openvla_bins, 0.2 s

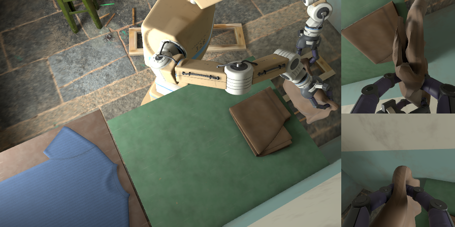R 644 -46 940, 81 52 28, -55 83 8, 3, tips 0 -7 145, 0 12 144. L 557 -196 992, 6 77 63, 99 -11 3, 5, tips 0 27 145, 0 6 142. Base. Camera 1159, 1 -33 -94

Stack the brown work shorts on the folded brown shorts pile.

127 129 128 128 128 128 1 128 128 128 128 128 128 127 129 127 128 128 128 0 128 128 128 128 128 128 128 128 128
